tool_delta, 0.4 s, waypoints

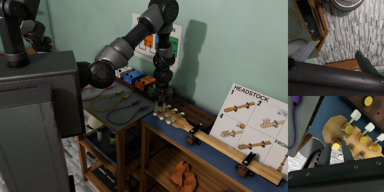R 112 737 1047, 0 100 0, 100 0 5, 28. L -477 618 1103, 0 100 0, -94 0 -33, 110. Base. Camera 829, 2 53 85, 100 -3 0

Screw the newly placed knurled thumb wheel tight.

R499501499500500384500 L500500500 B500500500
